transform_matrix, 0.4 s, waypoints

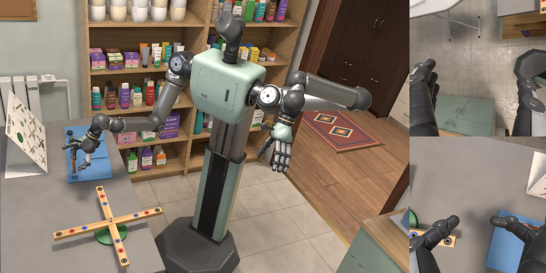R 597 -394 1030, 45 -21 -87, -30 -95 7, 46, tips 0 -38 137, 23 102 129, 0 26 130, -23 103 129. L 360 392 1350, 42 3 -91, -59 -75 -29, 126, tips 0 76 145, 23 -74 147, 0 -74 147, -23 -74 147. Base. Camera 1455 697 2151, -73 -39 -56, -55 82 14
right matrix: 0.842 -0.295 0.452 0.597 -0.223 -0.953 -0.207 -0.394 0.492 0.073 -0.868 1.030; gripper: 0.046; thumb: 0.000 -0.038 0.137; index: 0.023 0.102 0.129; middle: 0.000 0.026 0.130; ring: -0.023 0.103 0.129
left matrix: 0.692 -0.587 0.420 0.360 -0.656 -0.755 0.025 0.392 0.302 -0.293 -0.907 1.350; gripper: 0.126; thumb: 0.000 0.076 0.145; index: 0.023 -0.074 0.147; middle: 0.000 -0.074 0.147; ring: -0.023 -0.074 0.147
base: 0.000 0.000 0.000

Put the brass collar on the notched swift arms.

right matrix: 0.891 -0.223 0.396 0.553 -0.103 -0.948 -0.303 -0.505 0.442 0.229 -0.867 1.030; gripper: 0.032; thumb: 0.000 -0.025 0.129; index: 0.023 0.103 0.129; middle: 0.000 0.024 0.131; ring: -0.023 0.102 0.129
left matrix: 0.692 -0.587 0.421 0.360 -0.656 -0.754 0.026 0.392 0.302 -0.295 -0.906 1.350
